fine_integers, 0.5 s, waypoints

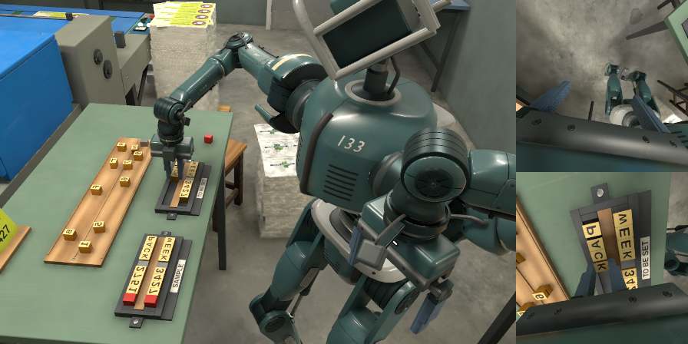R 288 -426 916, 2 -1 -100, -83 55 -2, 23. L 223 273 1192, 0 0 -100, 0 -100 0, 110. Base. Camera 549 459 1639, -41 -67 -62, -87 50 4
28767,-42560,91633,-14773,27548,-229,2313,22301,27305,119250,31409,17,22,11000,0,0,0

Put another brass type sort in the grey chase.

28795,-42785,91185,-14793,27617,-49,1504,22310,27308,119246,31409,16,18,11000,-6,-23,-2
